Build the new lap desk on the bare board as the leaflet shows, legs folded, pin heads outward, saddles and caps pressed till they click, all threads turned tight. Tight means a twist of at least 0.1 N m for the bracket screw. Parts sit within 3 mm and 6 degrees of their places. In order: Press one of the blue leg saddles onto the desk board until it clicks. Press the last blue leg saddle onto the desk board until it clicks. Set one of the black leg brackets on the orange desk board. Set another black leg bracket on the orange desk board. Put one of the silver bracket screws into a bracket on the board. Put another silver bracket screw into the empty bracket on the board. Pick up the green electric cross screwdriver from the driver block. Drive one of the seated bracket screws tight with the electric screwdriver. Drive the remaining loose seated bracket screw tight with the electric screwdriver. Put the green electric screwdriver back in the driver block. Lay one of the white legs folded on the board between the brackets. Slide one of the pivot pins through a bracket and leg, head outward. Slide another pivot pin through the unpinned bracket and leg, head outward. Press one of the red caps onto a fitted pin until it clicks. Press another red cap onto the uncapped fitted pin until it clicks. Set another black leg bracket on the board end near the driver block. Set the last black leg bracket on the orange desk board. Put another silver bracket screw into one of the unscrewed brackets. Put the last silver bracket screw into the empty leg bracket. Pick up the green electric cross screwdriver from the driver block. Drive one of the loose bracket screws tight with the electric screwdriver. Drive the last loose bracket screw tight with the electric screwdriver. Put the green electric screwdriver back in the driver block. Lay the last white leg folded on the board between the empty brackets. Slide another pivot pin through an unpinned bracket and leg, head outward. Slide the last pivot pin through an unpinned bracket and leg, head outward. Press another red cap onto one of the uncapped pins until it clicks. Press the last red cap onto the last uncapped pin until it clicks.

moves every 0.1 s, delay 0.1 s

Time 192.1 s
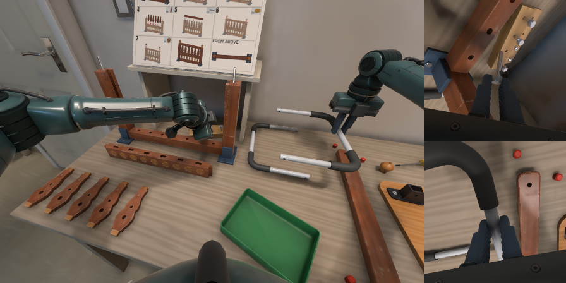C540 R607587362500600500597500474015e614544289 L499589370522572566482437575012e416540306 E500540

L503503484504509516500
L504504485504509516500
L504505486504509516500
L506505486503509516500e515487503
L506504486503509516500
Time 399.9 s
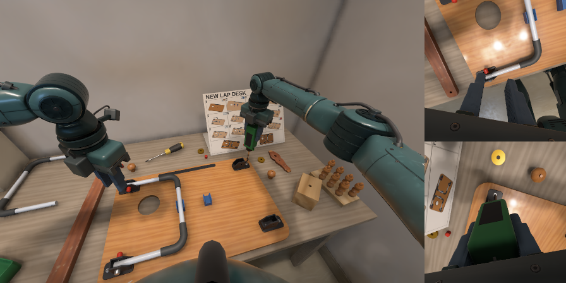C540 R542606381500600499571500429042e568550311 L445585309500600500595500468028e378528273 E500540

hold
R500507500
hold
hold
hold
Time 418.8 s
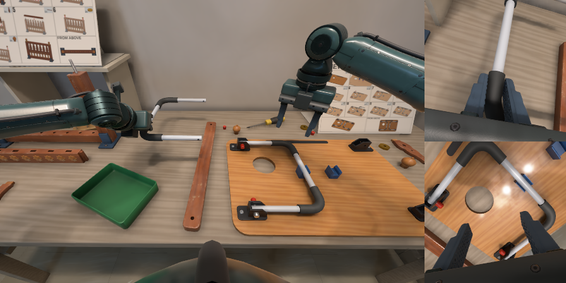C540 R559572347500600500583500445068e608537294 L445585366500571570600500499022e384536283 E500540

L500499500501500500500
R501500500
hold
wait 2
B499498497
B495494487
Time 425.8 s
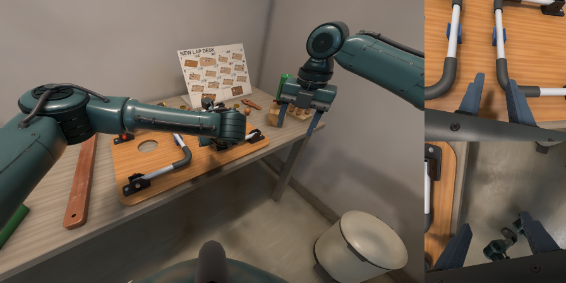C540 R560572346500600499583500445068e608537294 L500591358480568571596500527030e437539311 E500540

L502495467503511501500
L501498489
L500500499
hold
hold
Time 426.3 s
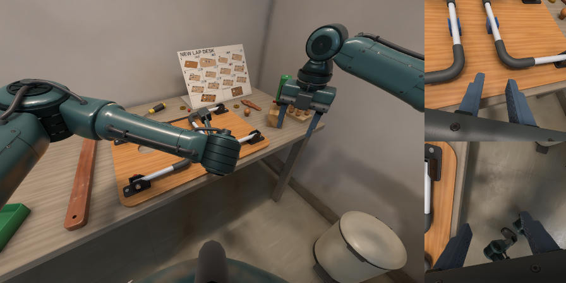C540 R560572347500600500583500445068e608538294 L501588344492564576599500511030e432537310 E500540

B500501501
B500503501
B501506502
B501508503
B501509504
B501511505
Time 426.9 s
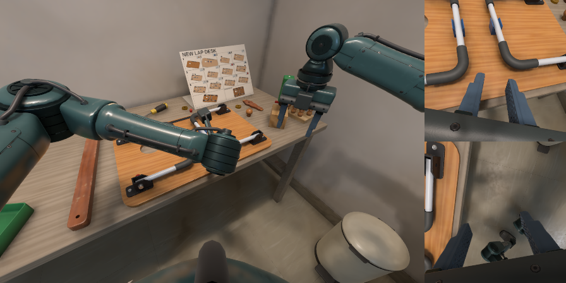C540 R560572347500600500583500445068e608538294 L501588344491564576599500511030e432537310 E500540

B501514506
B501516507
B501518508
B501519509
B502521509
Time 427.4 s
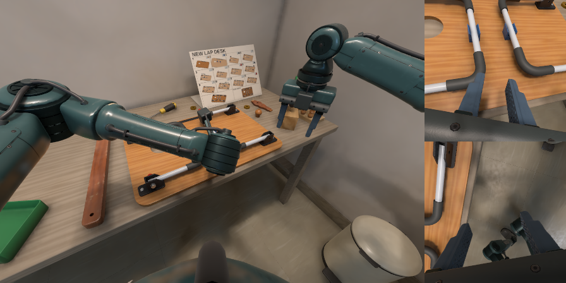C540 R560572347500600500583500445068e608538294 L501588344491564576599500511030e432537310 E500540

B502523510
B502525511
B502527512
B502529512
B502530513
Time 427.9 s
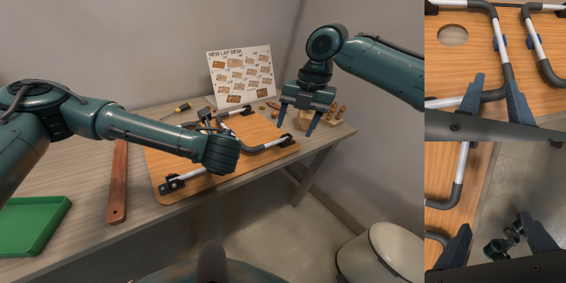C540 R560572347500600500583500445068e608538294 L501588344491564576599500511030e432537310 E500540

B502532513
B502533514
B502534515
B503535516
B503537516
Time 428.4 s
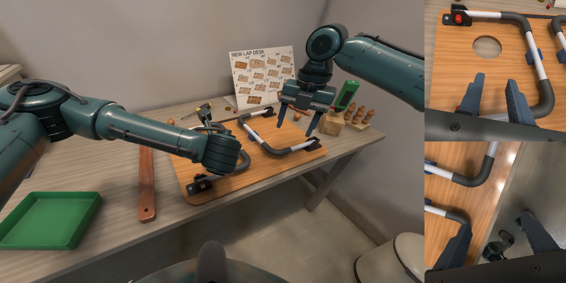C540 R560572347500600500583500445068e608538294 L501588344491564576599500511030e432537310 E500540

B503538516
B502539516
B502539517
B503540518
B503541518
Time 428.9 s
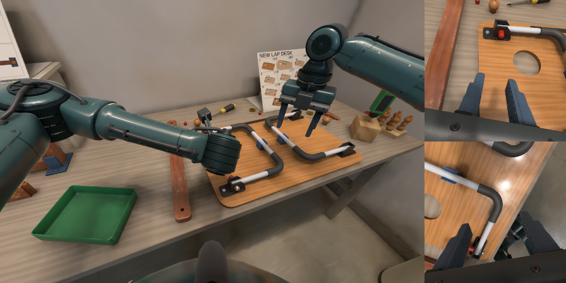C540 R560572347500600500583500445068e608538294 L501588344491564576599500511030e432537310 E500540

B503542518
B503542518
B503542518
B503542518
B502542518
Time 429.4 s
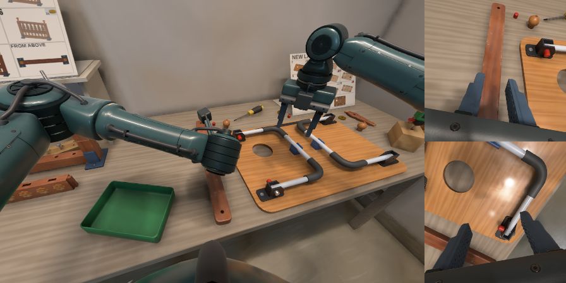C540 R560572347500600500583500445068e608538294 L501588344491564576599500511030e432537310 E500540

B502542518
B503542518
B503542518
B503542518
B503541518
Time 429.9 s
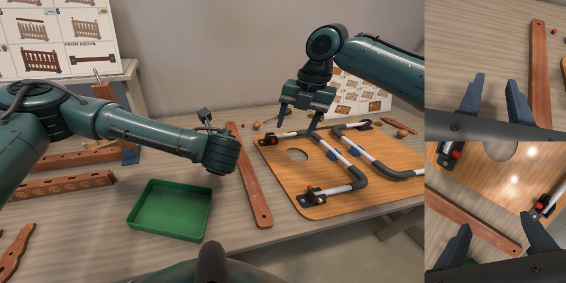C540 R560572347500600500583500445068e608538294 L501588344491564576599500511030e432537310 E500540

B503540518
B503539517
B502539517
B502538516
B502537516
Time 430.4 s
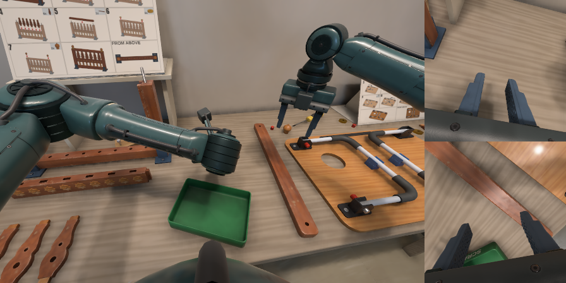C540 R560572347500600500583500445068e608538294 L501588344491564576599500511030e432537310 E500540

B503536515
B503535515
B503533515
B502532514
B502530513
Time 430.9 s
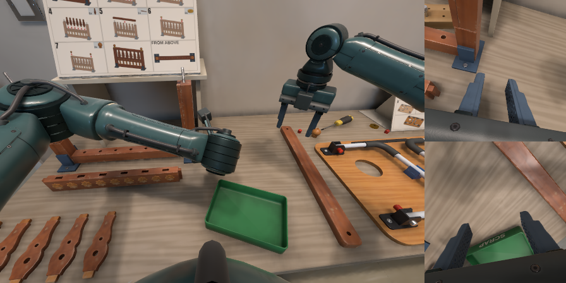C540 R560572347500600500583500445068e608538294 L501588344491564576599500511030e432537310 E500540

B502529512
B502528512
B502526511
B502524510
B501522510
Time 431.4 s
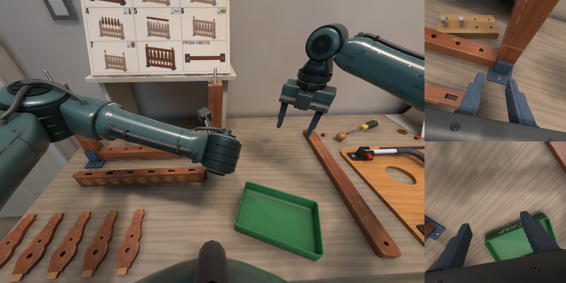C540 R560572347500600500583500445068e609538294 L501588344491564576599500511030e432537310 E500540

B501520509
B501518508
B502516507
B501514506
B501512505
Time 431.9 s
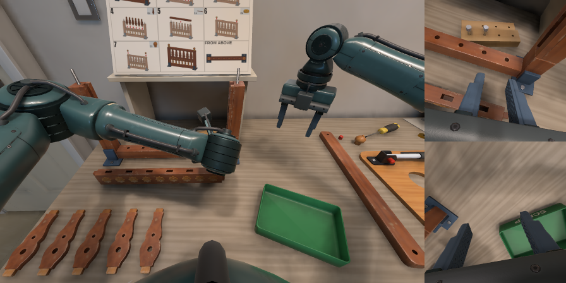C540 R560572347500600500583500445068e608538294 L501588344491564576599500511030e432537310 E500540

B501510504
B501508504
B500506503
hold
hold
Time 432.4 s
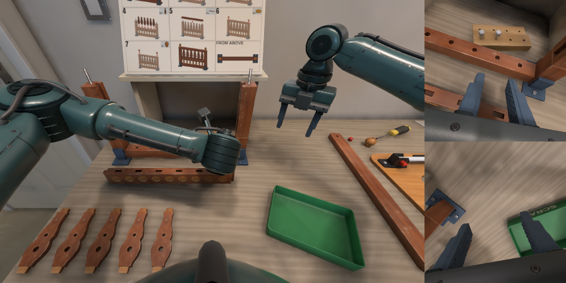C540 R560572347500600500583500445068e608538294 L501588344491564576599500511030e432537310 E500540

hold
hold
hold
L497504520
L495509540
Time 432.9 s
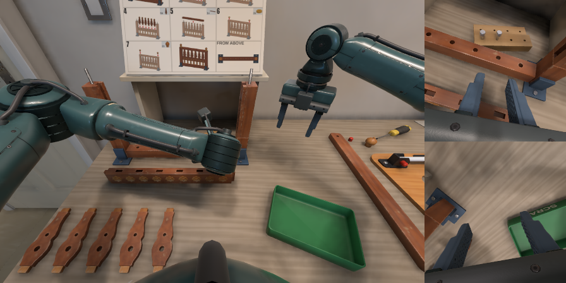C540 R560572347500600500583500445068e608538294 L501588344491564576599500511030e432537310 E500540

L493513550500499500500
L493513549
L493515548
L494516544500500499500
L497511528
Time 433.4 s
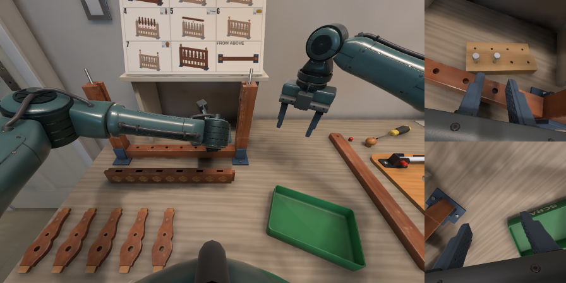C540 R560572347500600500583500445068e608538294 L498594367490564576599501512030e431541310 E500540

L499504510
L500500501
hold
L500501502
L499507509
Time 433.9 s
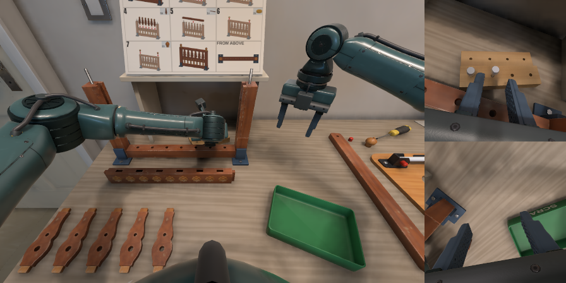C540 R560572347500600500583500445068e608538294 L497597374491564576599500512030e431543311 E500540

L498514517501501501500
L497516519
L497513517
L498511514501500500500
L499510511
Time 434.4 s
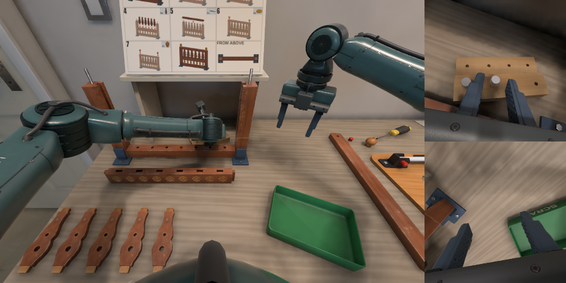C540 R560572347500600500583500445068e608538294 L495603381491564577599501511030e434547311 E500540

L499505506
hold
hold
L500500500
L500500500500500500470
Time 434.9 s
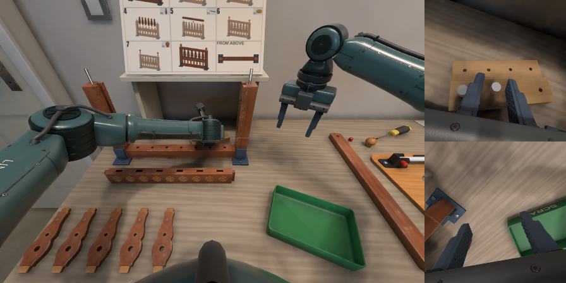C540 R560572347500600500583500445068e608538294 L495605384491563577599501511030e435548311 E500540

hold
hold
hold
hold
hold
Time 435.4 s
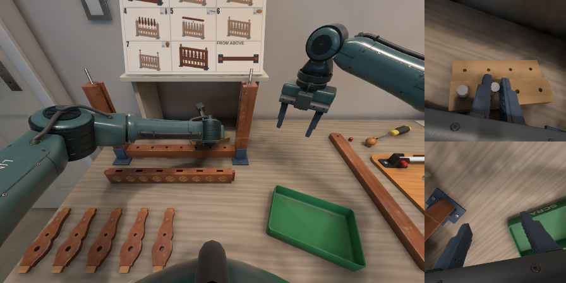C540 R560572347500600500583500445068e608538294 L495605384491563577599501511012e435548311 E500540

hold
hold
hold
hold
hold
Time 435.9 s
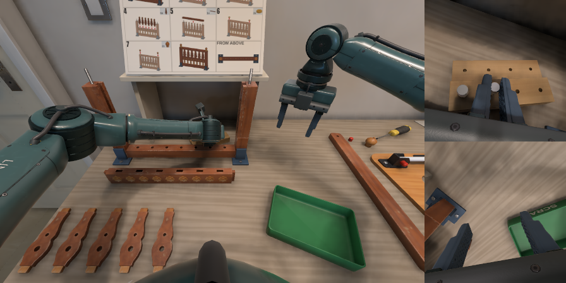C540 R560572347500600500583500445068e608538294 L495605384491563577599501511012e435548311 E500540

hold
L500493500
L500487500
L500483500e497488500
L499482497499500499500e496485501
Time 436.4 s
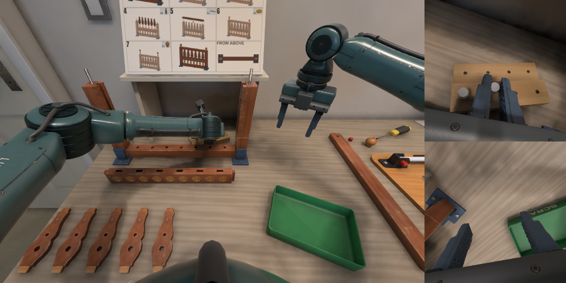C540 R560572347500600500583500445068e608538294 L495602384491563577599501511012e434547311 E500540

Re500499500 L491478484494500499500e482482497
R497500499501499500491 L481474469489500498500e467479493
R481504492505495500500 L473476460485500497500e461479490
R464508486510491500485 L470480458483500497500
R453510487512488499500 L467485457482500497500
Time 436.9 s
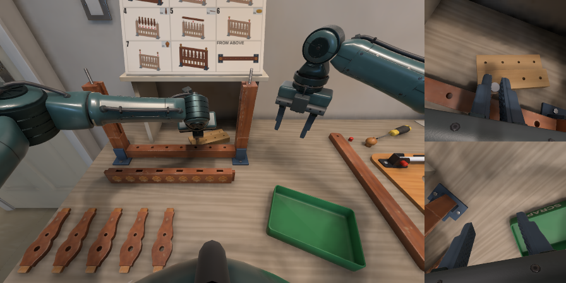C540 R555573345500600504586502449054e608538294 L487591371493575566599499511012e423538308 E500540

R451511493512487498495 L465489457482500497500
R450511501511487498500 L463493457481500497500
R450511507511487499490 L462495456481501497500
R450510512511488499500e467499519 L462497456481501498500
R451510516510488498494 L462498456481500499500e466497474
